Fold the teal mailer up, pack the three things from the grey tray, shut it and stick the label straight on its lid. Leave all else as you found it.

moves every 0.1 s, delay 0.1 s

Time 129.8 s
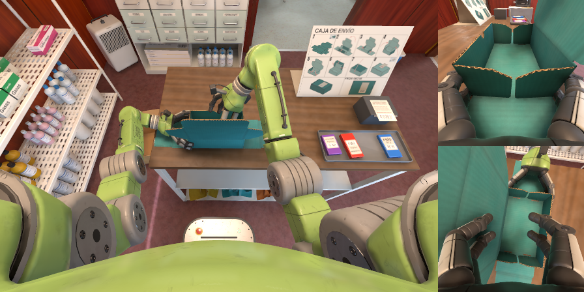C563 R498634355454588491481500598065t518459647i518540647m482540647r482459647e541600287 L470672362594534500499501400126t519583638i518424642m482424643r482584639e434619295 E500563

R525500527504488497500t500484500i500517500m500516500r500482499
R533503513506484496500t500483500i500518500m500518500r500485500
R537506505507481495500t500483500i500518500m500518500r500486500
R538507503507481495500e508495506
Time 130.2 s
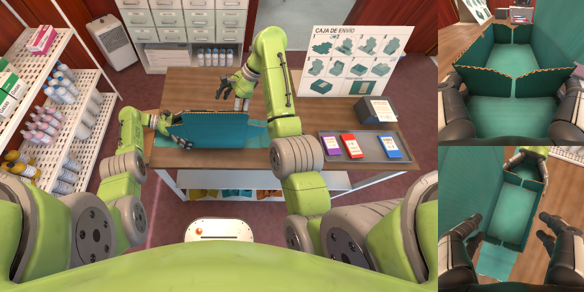C563 R510636362461591488460495592108t518437647i518562647m482562647r482437647e543597295 L470672362594534500500501400126t519583638i518424642m482424643r482584639e433619295 E500563

R537508504506481495500e508492505
R537508504506481495500e508493504 Lt499479507i500534507m500546506r500445509e500502501
R537508503506481494500e508494504
R537508503506481494500e508499503
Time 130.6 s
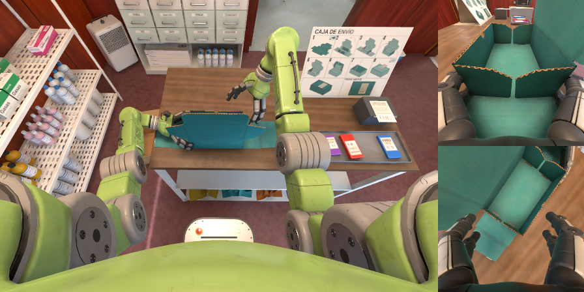C563 R525640364471595486437492577120t518432647i518568647m482568647r482432646e546595296 L470672362594534500500501400126t518583638i518424642m482424643r482584639e433620295 E500563

R537506503506481495500e508500503
R537508503506481495500e508502502 Li500531507m500543506r500448509
R536507503506482495500e508503502 Lt500481506i500529507m500541506r500450510
R536508503506482495500e508504501 Lt500483506i500525507m500538507r500453510
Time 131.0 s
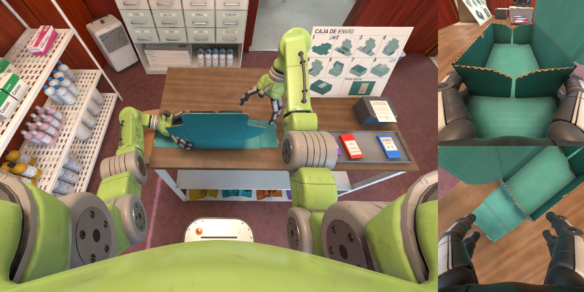C563 R541643366480597488418491556120t518432647i518568647m482568647r482432646e550595297 L470672362594534500500501400126t518583638i518424642m482424643r482584639e433620295 E500563

R536508503506481494500e508506501 Lt500484506i500523507m500535507r500455510
R537508503506481494500 Lt500485505i500521506m500533506r500457510
R537508503506481495500e508510499 Lt499487505i500519506m500531507r500459510
R537508503506481495500 Lt499489504i500516505m500528506r500462510
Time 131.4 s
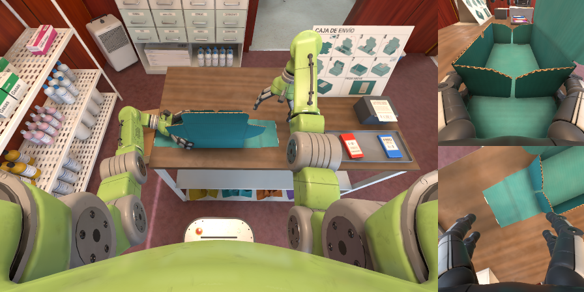C563 R556646367490599492405493532120t518432647i518568647m482568647r482432646e553597297 L470672362594534500500501400126t518583638i518423642m482423643r482584639e433620294 E500563

R536508502506481495500 Lt499493503i500510504m500522506r500468510
R534510502506481494500 Lt499500500i500499500m500511504r500479508
R536514502505484494500 Lt500504498i500493497m500504501r500486506
R537519501503488493500 L500501499500500499500t500503499i500495499m500505502r500484507
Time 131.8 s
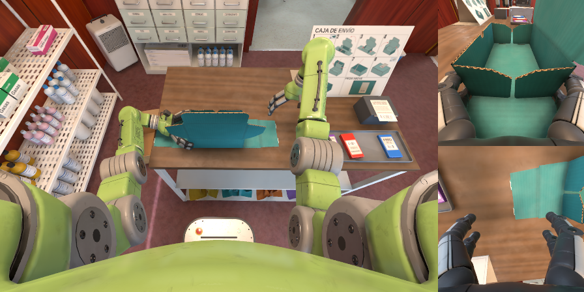C563 R571651369499600498400499506120t518432647i518568647m482568647r482432646e557604296 L470672362594534500499500400126t518585637i518418640m482421642r482584639e433620295 E500563

R537529501502494492500 L498499499500500495500t500493503i500520508m500526508r500474509
R534538500501498491500 L497497499500499491500t500479507i500542510m500548507r500454509
R522543499501500492500 L496496499500499489500t500479507i500545509m500551507r500451509
R508528499 L497496499500500492500t500480506i500539507r500449509
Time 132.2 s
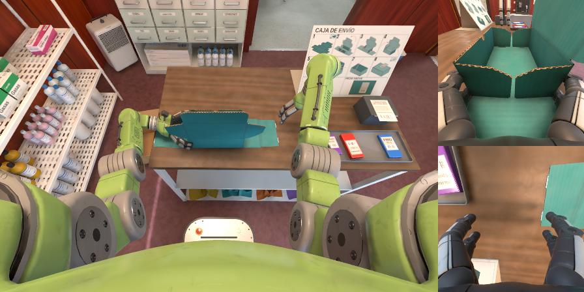C563 R585665369509600499400509500120t518432647i518568647m482568647r482432646e560613295 L469671361597524500500500400126t518583638i518424643m482423643r482584639e431619297 E500563

Li500537507r500448509
R498500499 L500498498500500499500
R499500498
hold
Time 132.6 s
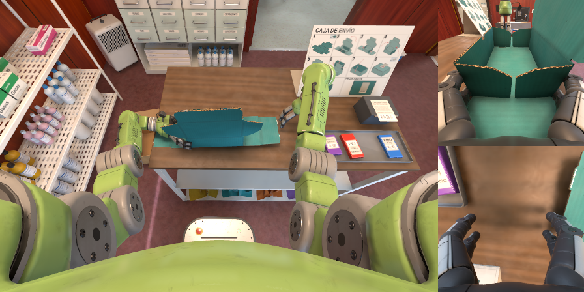C563 R585668369511599500401511500120t518432647i518568647m482568647r482432646e559615294 L469670361598521500500500400126t518582638i518424643m482423643r482584639e431619298 E500563

hold
R502507499500500499500e500498500 L500497501500500498500i500535507m500547506r500449509e496490510
R503514499 L500494502500500496500t500481506i500533507m500545506r500452509
R502512498 L500494501500500496500t500483506i500531508m500543507r500453510
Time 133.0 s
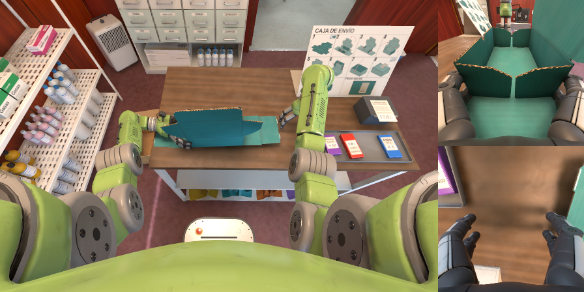C563 R586672369512599499401512500120t518432647i518568647m482568647r482432646e559615294 L469670362598519500500500400126t518582638i518424643m482423643r482584639e430617301 E500563

R501505499501500499500 L500498499t500484506i500529507m500541507r500455510
Lt500485505i500527507m500539507r500457510
R500499498 L500499498t500486505i500525507m500537507r500459510
R498499499500500501500e501494501 Lt500489504i500521506m500533507r500463510e498493505
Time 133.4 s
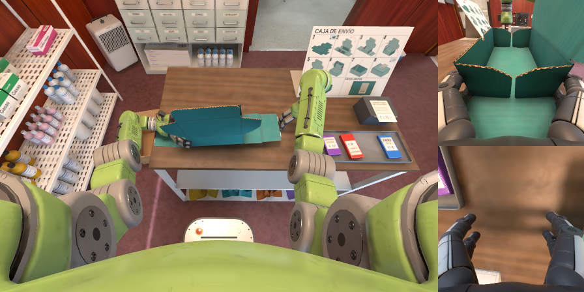C563 R586673369512599500401512500120t518432647i518568647m482568647r482432646e559616293 L469670362598517500500500400126t518583638i518423643m482423642r482584639e429616301 E500563

R491504500500499507500 Li500519506m500531507r500464510
R485507501500499512500 L500499499500500501500t500491504i500517506m500529507r500466510
R488506500500500510500 L502502498500500505500t500492503i500515505m500527506r500468509
R495500500 L504502499500500509500i500514505m500526507r500469510e509507486
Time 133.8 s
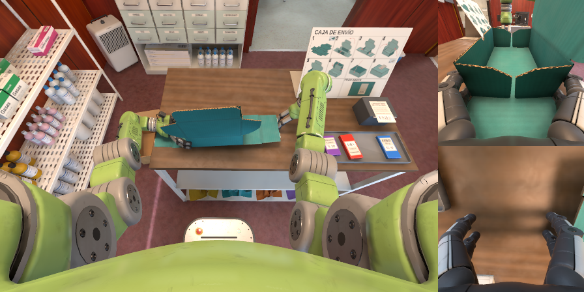C563 R582676369501600500400501500120t518432647i518568647m482565648r482432646e560615294 L469671362598520500500500400126t518583638i518423642m482423642r482584639e429616301 E500563

R498499498m500503498 L506504498500500513500t500499500i500504502m500516505r500478508e512509483
R499497498m500504498 L506504498500500514500t500493503i500513505m500525507r500468510e512508484
R499495498500499503500 L504502498500500509500t500489505i500521507m500532507r500462510
R498492499500499505500m500504499 Lt500480507i500534508m500544507r500450509
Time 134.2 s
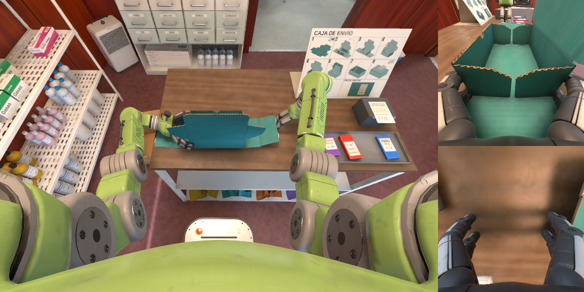C563 R581676369498600500400498500120t518432647i518568647m482566647r482432646e561615295 L470674362593536500500500400126t518583638i518421642m482422642r482584639e433621295 E500563

R496489499500500507500 Lt500479507i500537508m500547506r500447509
R493487500500500509500m500504499 Lt500480506i500534508m500546506r500448509
R490487499500500510500 L500500499t500481506i500532508m500544506r500449509
R486486499500500510500 Lt500482506i500531507m500543506r500451509
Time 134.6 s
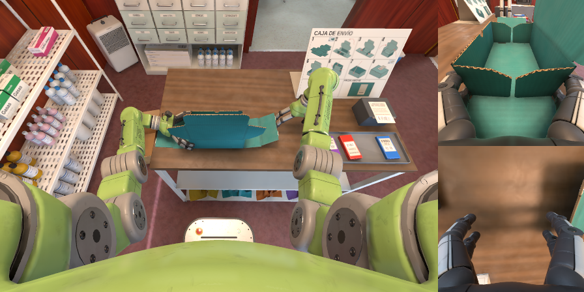C563 R578672369487599500401487499120t518432647i518568647m482568647r482432646e563612295 L470674362594535500500500400126t518583638i518423642m482423642r482583640e433621295 E500563

R483485498500500509500 Li500530507m500542506
R482484499500500508500 Lt500483507i500529508m500541507r500453510
R481484499500500506500m500502499 Lt500484506i500527508m500539507r500455510
R480483499500500504500 Lt500485506i500525508m500537507r500457510
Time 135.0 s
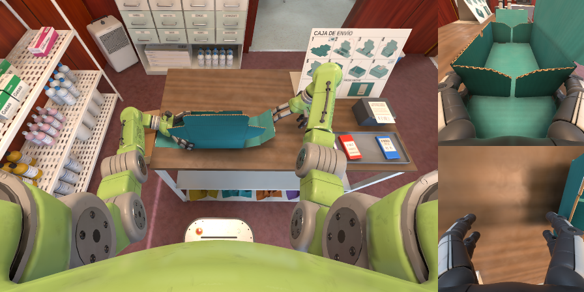C563 R571666369476597500403476500120t518432647i518568647m482569647r482432646e562609295 L470674362594535500500500400126t518583638i518422642m482423642r482584640e433620295 E500563

R480482499 Lt500486505i500523507m500534507r500459510
R480481499m500501499 Lt500489504i500519507m500531507r500462510
R479480499 Lt500491504i500516506m500528507r500465510
R479481499500500501500e493495501 Lt500492503i500514505m500526506r500467509
